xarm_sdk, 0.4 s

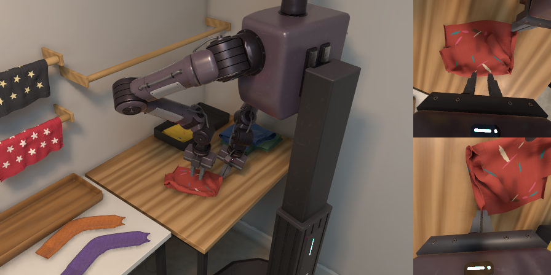R 282 7 823, 26 18 -95, 84 44 31, 3. L 285 148 886, 16 1 -99, -87 -47 -15, 25. Base. Camera -626 895 1822, 63 -55 -54, -64 -77 3
right.set_servo_cartesian([282.0, 6.8, 822.7, 161.9, -2.0, 118.5])
right.set_gripper_position(21)
left.set_servo_cartesian([285.2, 147.8, 886.2, -171.6, -3.8, -62.4])
left.set_gripper_position(193)
base.move(0.0, 0.0, 0.0)

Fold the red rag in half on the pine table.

right.set_servo_cartesian([281.9, 7.0, 822.6, 161.9, -2.0, 118.5])
right.set_gripper_position(41)
left.set_servo_cartesian([355.3, 163.2, 886.1, -176.5, -3.6, -62.1])
base.move(0.0, -0.1, 0.0)
